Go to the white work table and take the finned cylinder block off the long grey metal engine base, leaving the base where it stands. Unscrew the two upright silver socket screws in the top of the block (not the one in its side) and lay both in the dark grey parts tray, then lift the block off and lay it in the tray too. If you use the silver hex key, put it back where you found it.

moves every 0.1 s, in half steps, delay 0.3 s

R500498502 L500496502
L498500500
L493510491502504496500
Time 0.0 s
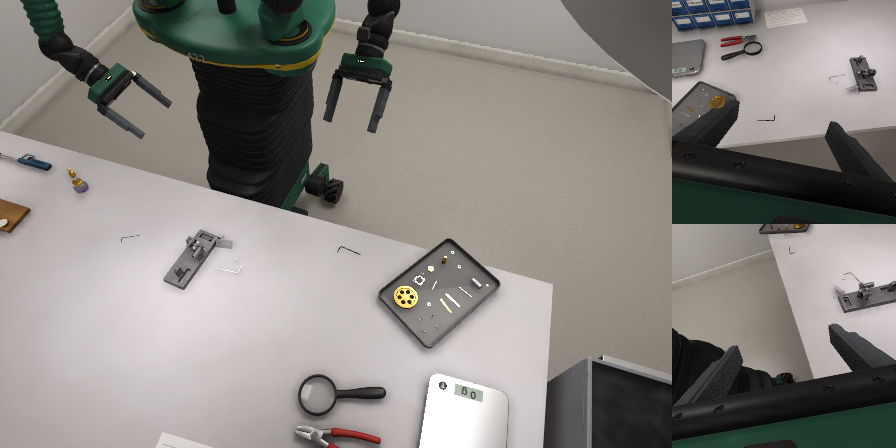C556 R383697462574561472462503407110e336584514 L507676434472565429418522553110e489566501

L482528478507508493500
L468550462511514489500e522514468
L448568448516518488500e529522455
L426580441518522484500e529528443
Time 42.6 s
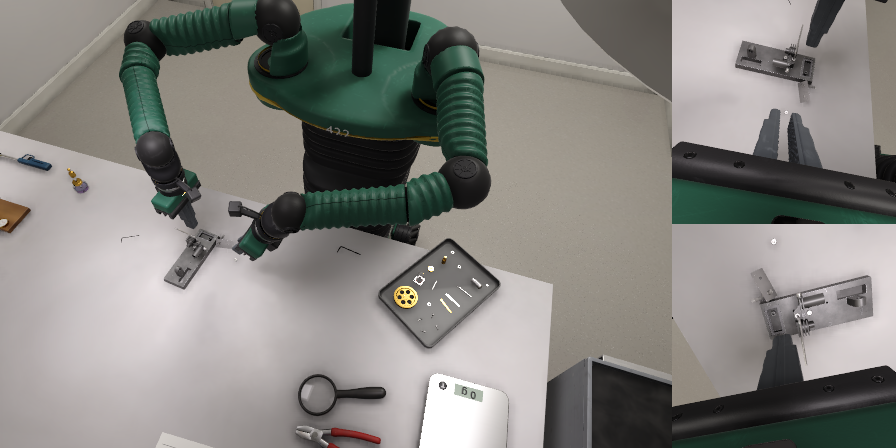C556 R408731405500600499459499409000e389650480 L443718380447582523540501591013e556648371

R475506471500506502500e503512474
R461500446500510502500e504512454
R477496427500512500500
R504496419500512500500
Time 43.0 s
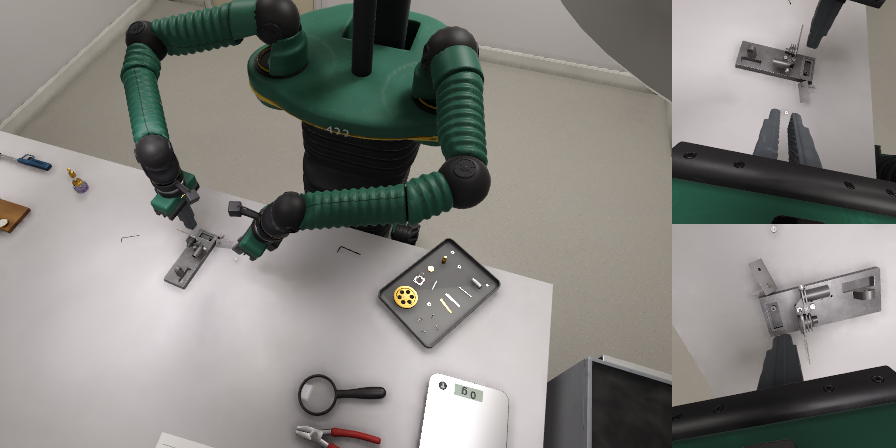C556 R405734402500600500458500409000e390652478 L443719380448582523540500591013e556648371

R541496430500512502500
R567494453498512502500
R581494488498512502500e509510475
R582496521498512502500e505516497
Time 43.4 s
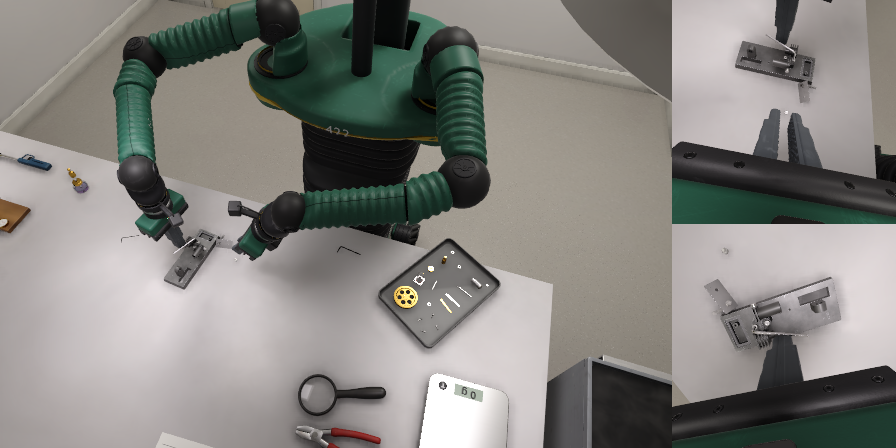C556 R403734388500600501451501413000e391653467 L443719380448582523540500591013e556648371

R564498552500512500500
R536498573500512500500
R500496581500512498500
R468496576500512498500e488496581
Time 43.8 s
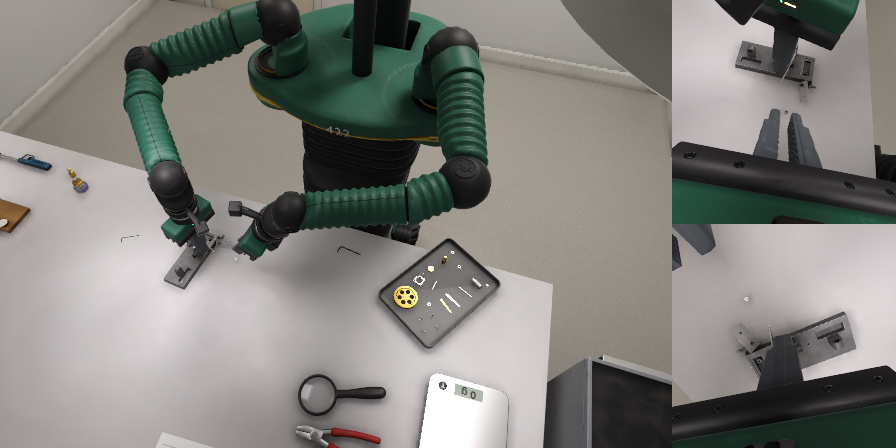C556 R420734389499600500443499418000e392655462 L443718380447582523540500591013e556648371

R440496552500512498500e494500568
R422498525502512500500
R423498486502512500500
R435496454500512500500
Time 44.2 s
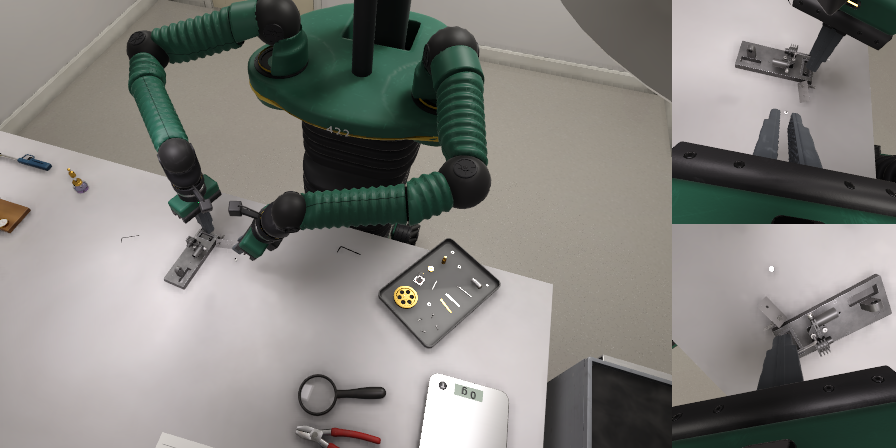C556 R415734404500600499436499423000e390655478 L443718380448582523540500591013e556648371

R464496429500512500500
R496496420500512502500e511506419
R533496427500510502500e516514424
R563496444500512502500
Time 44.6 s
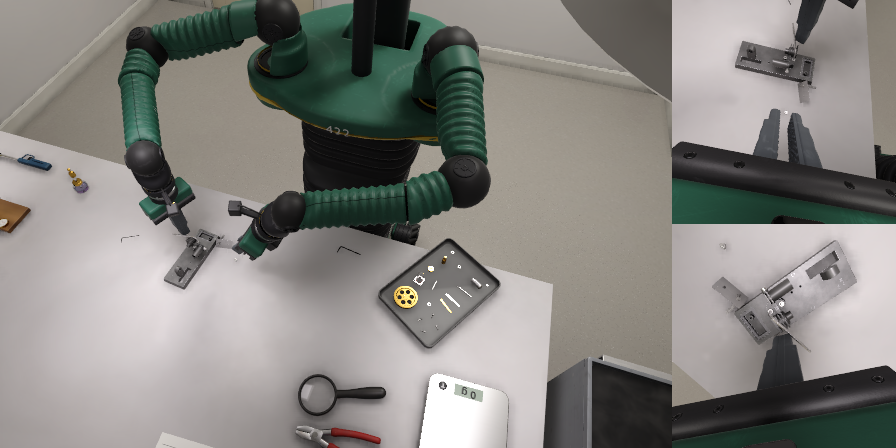C556 R401734398501600500430500429000e390653476 L443719380448582523540501591013e556648371

R580494476498512502500
R583496511498512502500
R569496545500512502500
R547496569500512500500e492510545
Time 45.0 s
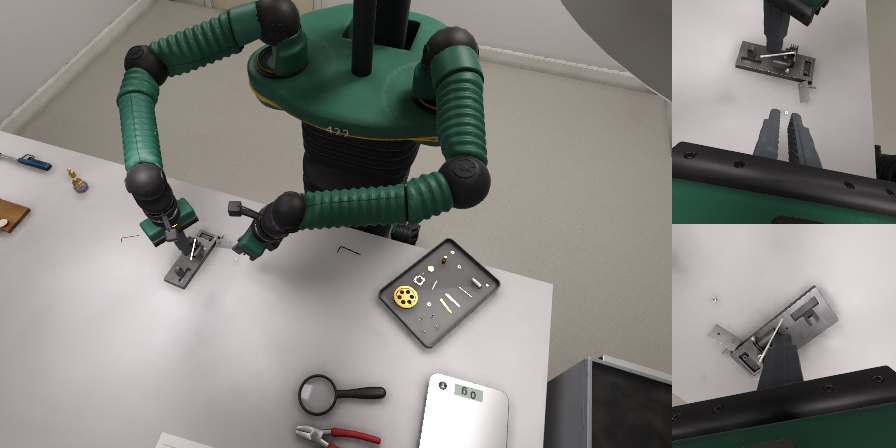C556 R411734384500600500423500436000e393655460 L443719379448582523540500591013e556648371

R512498581500512498500e487508573
R478498579500512498500e490506579
R447498560500512498500
R427496534500512500500
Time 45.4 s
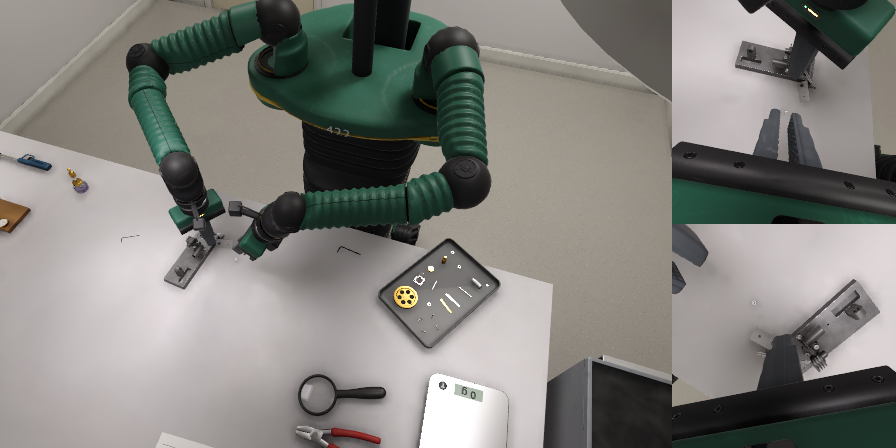C556 R421734394499600500419499442000e392656465 L443718380447582523540500591013e556648371

R421496496502512500500
R429496463502512500500
R455496435502512500500e505504440
R486496420500512502500
